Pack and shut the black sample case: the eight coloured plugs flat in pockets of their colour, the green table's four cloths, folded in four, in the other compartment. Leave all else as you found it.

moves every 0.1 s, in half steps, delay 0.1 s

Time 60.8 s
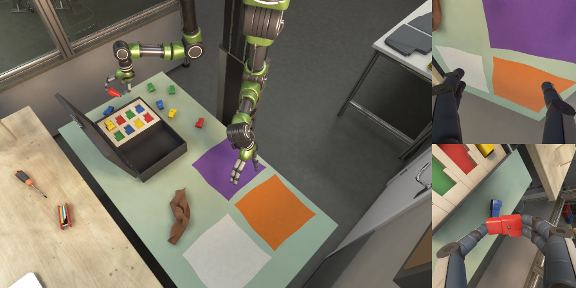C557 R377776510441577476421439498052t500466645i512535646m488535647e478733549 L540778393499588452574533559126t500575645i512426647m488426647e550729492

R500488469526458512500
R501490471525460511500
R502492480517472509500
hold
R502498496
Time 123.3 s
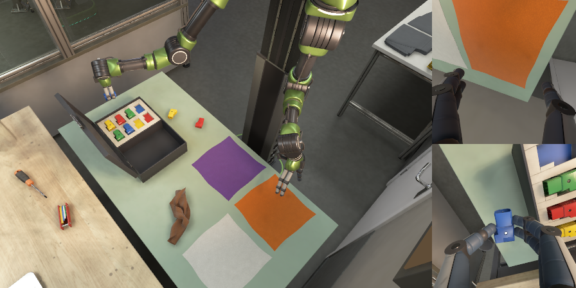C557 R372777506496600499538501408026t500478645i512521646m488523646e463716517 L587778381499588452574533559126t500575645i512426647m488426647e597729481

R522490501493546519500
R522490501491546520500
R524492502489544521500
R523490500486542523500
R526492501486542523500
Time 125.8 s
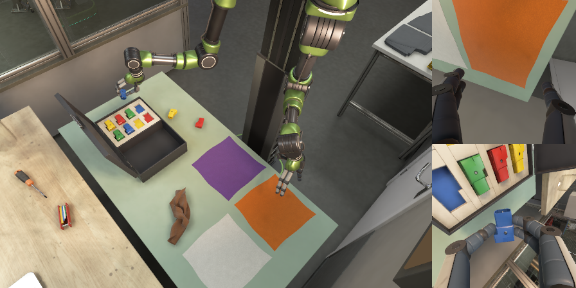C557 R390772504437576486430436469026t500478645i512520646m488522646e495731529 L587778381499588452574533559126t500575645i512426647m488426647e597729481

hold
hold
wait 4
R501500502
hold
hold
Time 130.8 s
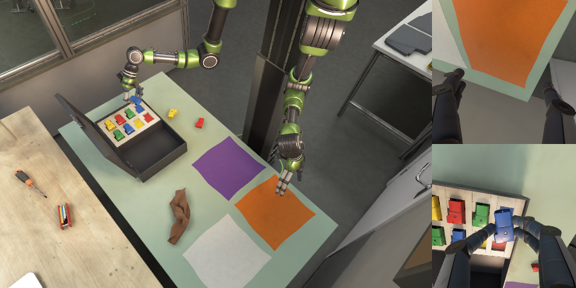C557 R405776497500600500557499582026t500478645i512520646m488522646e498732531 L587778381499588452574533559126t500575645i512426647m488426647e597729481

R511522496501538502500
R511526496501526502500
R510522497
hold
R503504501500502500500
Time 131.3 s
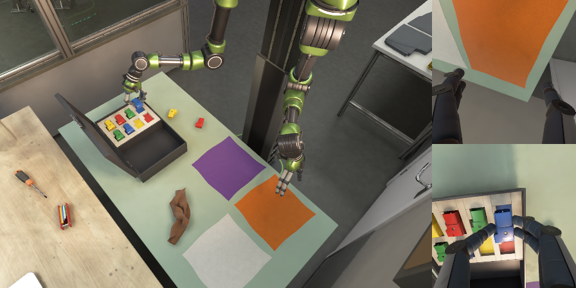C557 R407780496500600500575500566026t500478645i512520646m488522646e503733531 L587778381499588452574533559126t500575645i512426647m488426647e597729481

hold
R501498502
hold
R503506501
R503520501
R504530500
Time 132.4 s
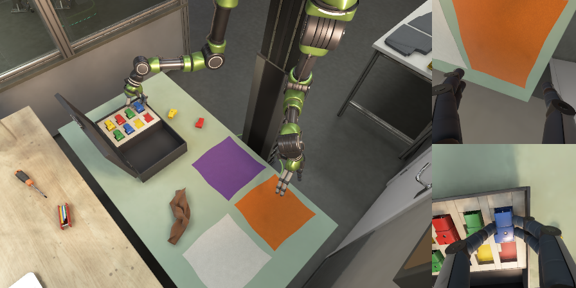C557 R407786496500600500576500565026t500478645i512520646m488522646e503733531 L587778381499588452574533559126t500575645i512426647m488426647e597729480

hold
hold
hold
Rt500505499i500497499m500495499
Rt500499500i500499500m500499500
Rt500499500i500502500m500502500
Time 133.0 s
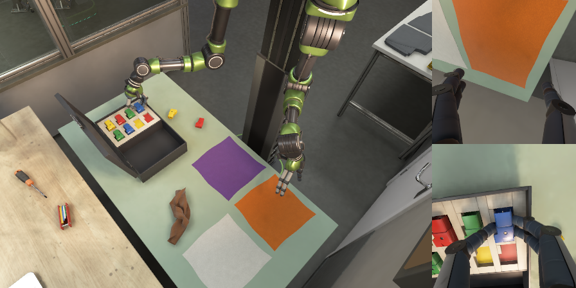C557 R407788496500600500576500565028t500477645i512521646m488522647e503733531 L587778381499588452574533559126t500575645i512426647m488426647e597729481

Rt500498500i500503500m500503500
Rt500497500i500504500m500504500
hold
Ri500502500m500501500
Ri500502500
R503496501
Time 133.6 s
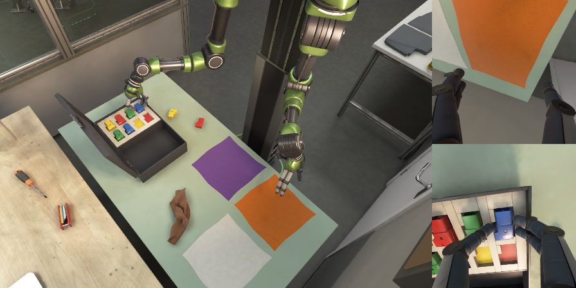C557 R407788496500600500576500565036t500473646i512525647m488526647e503733531 L587778381499588452574533559126t500575645i512426647m488426647e597729481

R503490501
R503480501
R501472502
R501466502
R501464502
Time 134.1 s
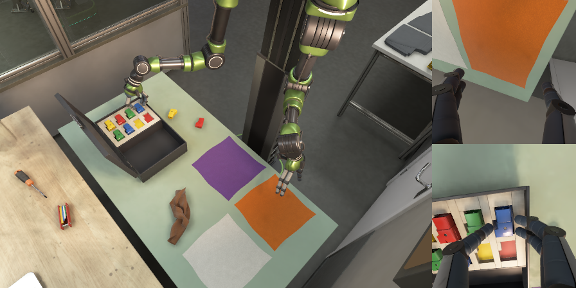C557 R407785496500600500576500565036t500473646i512526647m488526647e503733531 L587778381499588452574533559126t500575645i512426647m488426647e597729481

R501468502
hold
R503488501
hold
hold
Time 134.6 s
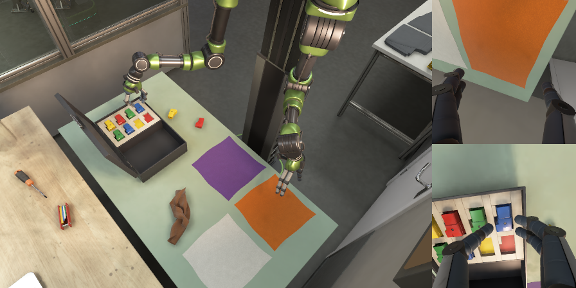C557 R407780496500600500576500565036t500473646i512526647m488526647e503733531 L587778381499588452574533559126t500575645i512426647m488426647e597729480

hold
R515494502500496500500t500496500i500504500m500504500
R531490505500490500500t500487500i500512500m500512500
R555486506500480500500t500481500i500519500m500519500
R575486508500472500500
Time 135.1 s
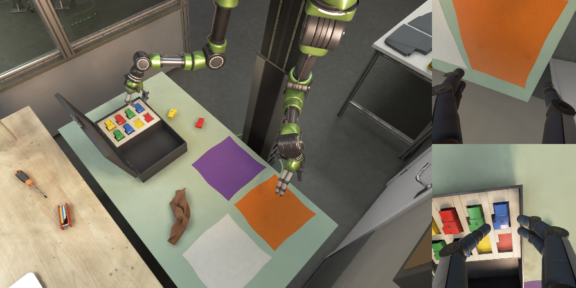C557 R411779496500600500573500568058t500462646i512536647m488537647e506733532 L587778381499588452574533559126t500575645i512426647m488426647e597729481

R588488510499466498500
R592494510499462498500
R592500510499462498500
R592508510500464500500t500499500
R592514510500466500500
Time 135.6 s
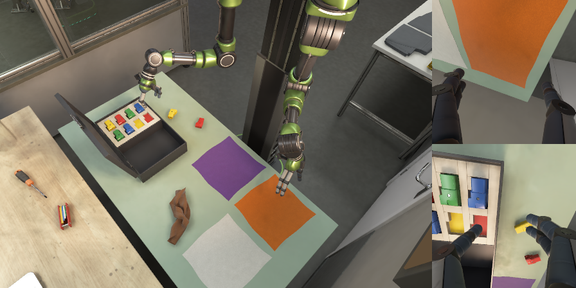C557 R427778498500600500556500583075t500454646i512546647m488546647e517733535 L587778381499588452574533559126t500575645i512426647m488426647e597729480

R590520509500468500500
R585528509500466500500
R577540507499466498500
R560558506499472498500
R541572506499482498500
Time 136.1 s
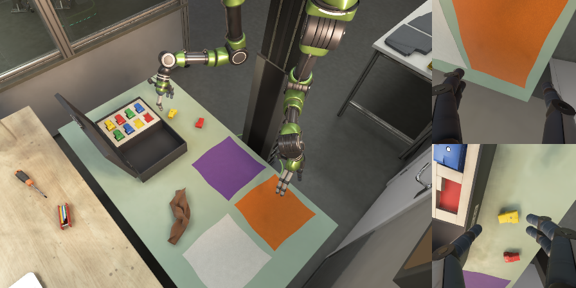C557 R444783499500600500535500594076t500453646i512546647m488546647e532732539 L587778381498588452574533559126t500575645i512426647m488426647e597729480

R523570503
R511560503
R505538501
hold
hold
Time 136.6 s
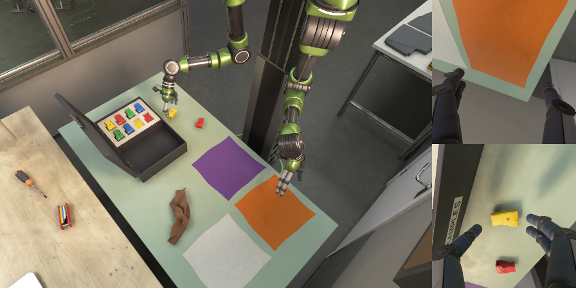C557 R448796500501600500529500596076t500453646i512546647m488546647e535731540 L587778381499588452574533559126t500575645i512426647m488426647e597729480

hold
hold
R501508502
R503518501500498500500
R504532502
R505540501501496502500
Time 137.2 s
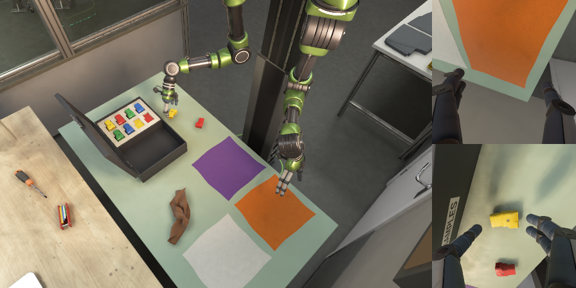C557 R448798500501600500529500596076t500453646i512546647m488546647e535731540 L587778381498588452574533559126t500575645i512426647m488426647e597729480

R505542501
R504534500499496503500
R503522501
hold
hold
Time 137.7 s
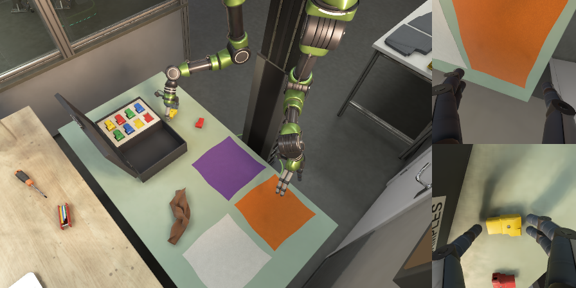C557 R449804500500600500527500596076t500453646i512546647m488546647e535731540 L587778381498588452574533559126t500575645i512426647m488426647e597729480

hold
Rt500504500i500496500m500496500
Rt500505500i500495500m500495500
Ri500495500m500495500
Rt500505500i500495500m500495500
Rt500505500i500495500m500495500
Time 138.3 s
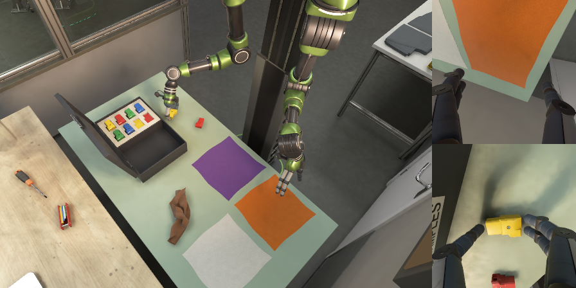C557 R449805500499600500527500596067t500458646i512541647m488541647e535731540 L587778381498588452574533559126t500575645i512426647m488426647e597729480

Rt500505500i500495500m500495500
Rt500505500i500495500m500495500
Rt500505500i500495500m500495500
Rt500505500i500495500m500495500
Rt500502500i500499500m500499500
Rt500506498i500496499m500496499
Rt500511498i500493499m500493499
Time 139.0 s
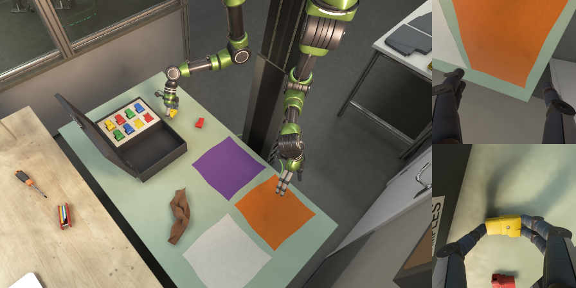C557 R449805500499600500527500596054t500464646i512535647m488535647e535731540 L587778381498588452574533559126t500575645i512426647m488426647e597729480

Rt500512497i500491498m500491498
Ri500490498m500490498
Rt500511498
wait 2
R501482502
R501464502501498497500
R500438500501490497500
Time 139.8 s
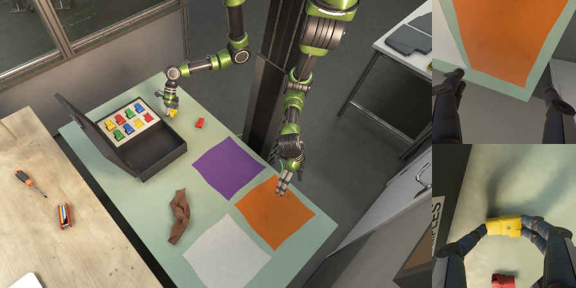C557 R449803500499600500527500596052t500465645i512534646m488535646e535731540 L587778381498588452574533559126t500575645i512426647m488426647e597729480

R497422499499480498500
R493414497500468500500
R488418496500458500500
R481426493500452500500
R478436490500450500500
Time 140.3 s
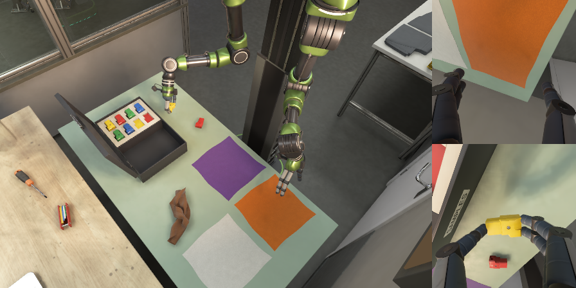C557 R448790500500600500512500599052t500465645i512534646m488535646e533732539 L587778381498588452574533559126t500575645i512426647m488426647e597729480

R478448490499450503500
R478456490499452505500
R480468491496452509500
R483476491496452512500
R485482490495454515500
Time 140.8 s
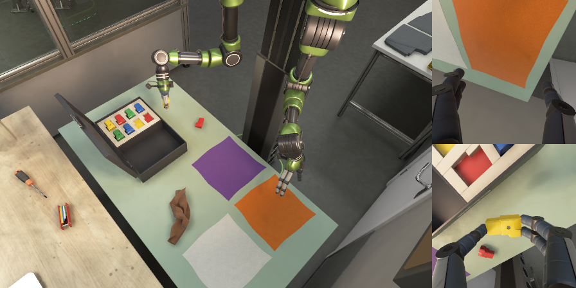C557 R443779497497600499478500597052t500465645i512534646m488535646e524733537 L587778381499588452574533559126t500575645i512426647m488426647e597729480

R485486490494454518500
R484488489495456519500
R484490489495456522500
R485490490496458524500
R485490490497458525500
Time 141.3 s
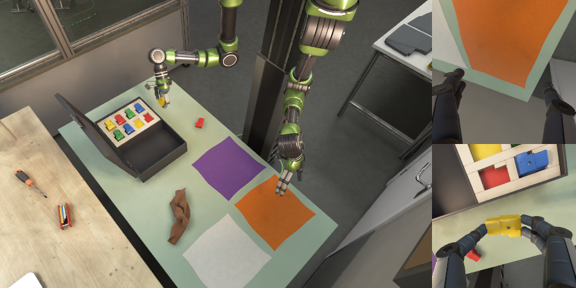C557 R439777495486599493448499585052t500465645i512534646m488535646e520733536 L587778381499588452574533559126t500575645i512426647m488426647e597729480

R487490489498458527500
R486492488499458529500
R486492488499460529500
R484494489501460529500
R484494489501460529500
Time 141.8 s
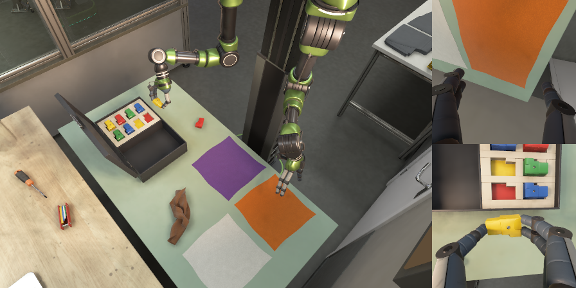C557 R436775493471594485426488567052t500465645i512534646m488535646e521733536 L587778381499588452574533559126t500575645i512426647m488426647e597729480

R484494489504460530500
R485494486504462530500
R485494486507462531500
R483494487508462533500
R483494487510462532500
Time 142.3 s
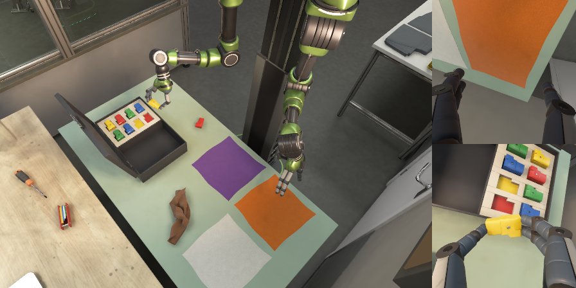C557 R432774490457587477416469544052t500465645i512534646m488535646e522733537 L587778381499588452574533559126t500575645i512426647m488426647e597729480

R483494487511462530500
R484496489515462528500
R484496489518462526500
R483496487520462525500
R483496487522462522500
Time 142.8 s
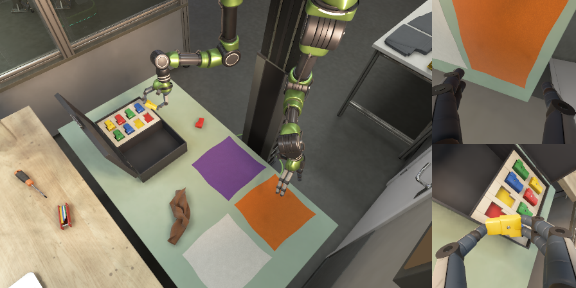C557 R428773487446579471416449517052t500465645i512534646m488535646e522733537 L587778381499588452574533559126t500575645i512426647m488426647e597729480

R485496486523464519500
R489498490517474513500
hold
hold
R501498502
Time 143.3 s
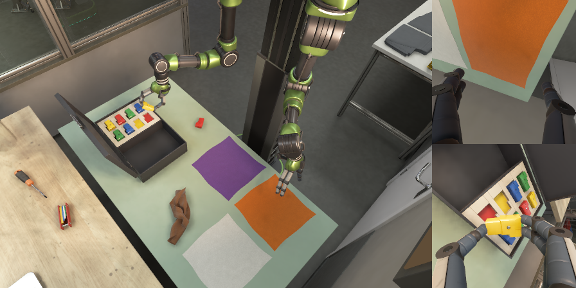C557 R425772484443576470422438491052t500465645i512534646m488535646e519733536 L587778381499588452574533559126t500575645i512426647m488426647e597729480

hold
hold
R496498498509488504500
R491498494517476509500
R487498489524466513500
R487498489527462514500
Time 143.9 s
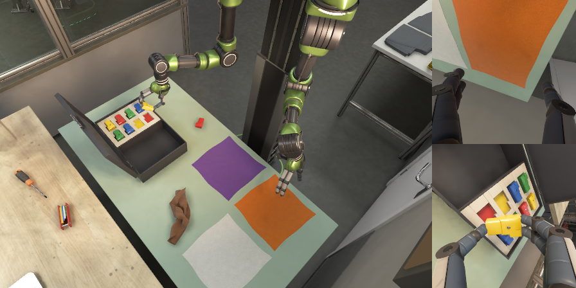C557 R424772484443577470424437485052t500465645i512534646m488535646e518733536 L587778381498588452574533559126t500575645i512426647m488426647e597729480

R487498489528462516500
R489498490528460516500
R489500490528462516500
R489500490528462516500
R489500490528462516500
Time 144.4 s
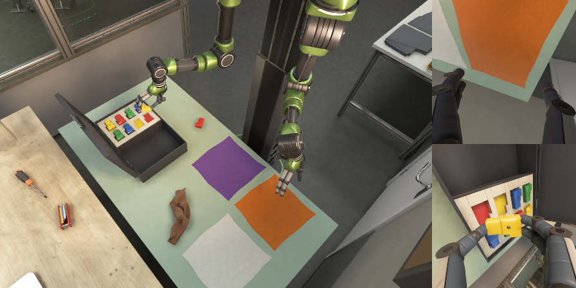C557 R421772481444577469441436451052t500465645i512534646m488535646e514733534 L587778381499588452574533559126t500575645i512426647m488426647e597729480

R488500488527462514500
R488500491529462513500
R487500489530462510500
R488500491530462507500
R489500490531462505500
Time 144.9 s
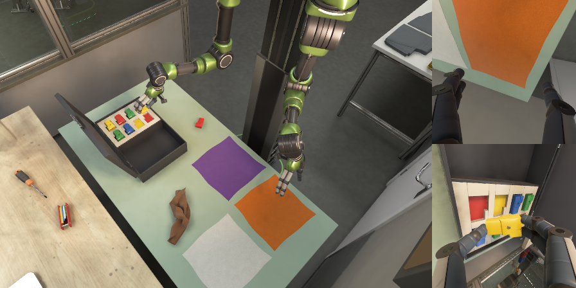C557 R418773479445578469461443428052t500465645i512534646m488535646e512733532 L587778381499588452574533559126t500575645i512426647m488426647e597729480

R489500490531462500500
R489500490531462497500
R489502490532462495500
R488502488531462493500
R488502491530462491500
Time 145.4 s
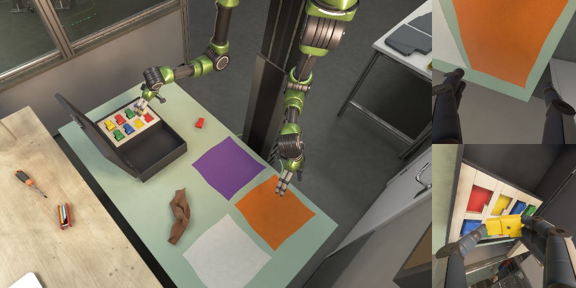C557 R416773477453584473483461409052t500465645i512534646m488535646e507733528 L587778381499588452574533559126t500575645i512426647m488426647e597729480

R488502491529462490500
R490502492528462488500
R490502492528462488500
R489502490527460486500
R489502490527460486500
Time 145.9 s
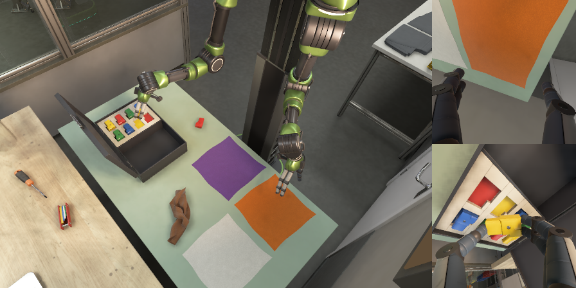C557 R414774475466592480507481402052t500465645i512534646m488535646e501732523 L587778381499588452574533559126t500575645i512426647m488426647e597729481

R489504490526460484500
R490504492523460484500
R491506494521460480500
R491504494520460479500
R491506494520460479500
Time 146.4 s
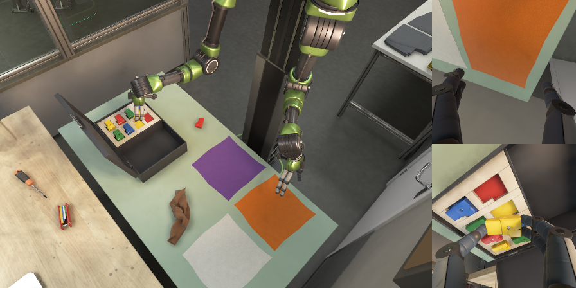C557 R411776473483598490536496407052t500465645i512534646m488535646e493729516 L587778381499588452574533559126t500575645i512426647m488426647e597729481

R491506494520460479500
R492512495516458481500
R492516495512458486500
R495522496508464490500
R498524497504474495500
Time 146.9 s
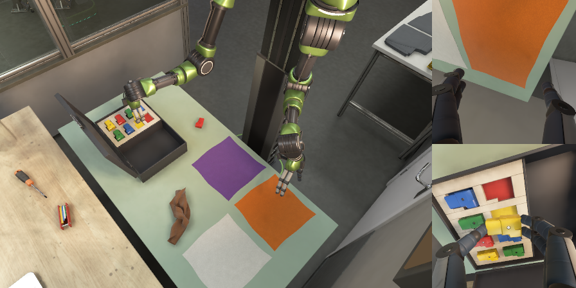C557 R410778472498600498559500419052t500465645i512534646m488535646e489727513 L587778381499588452574533559126t500575645i512426647m488426647e597729481

R499518498
hold
R501502502498498501500
hold
hold
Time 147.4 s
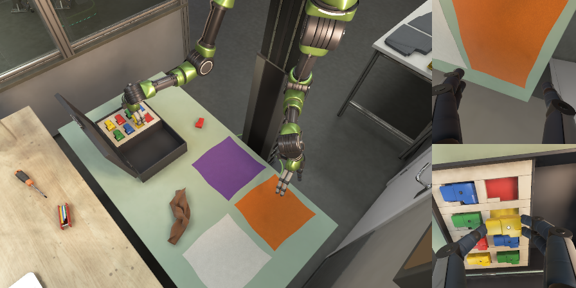C557 R409781471500600500568500427052t500465645i512534646m488535646e488727513 L587778381499588452574533559126t500575645i512426647m488426647e597729481

hold
R504512500
R504526500502500499500
R505532501
R503526501
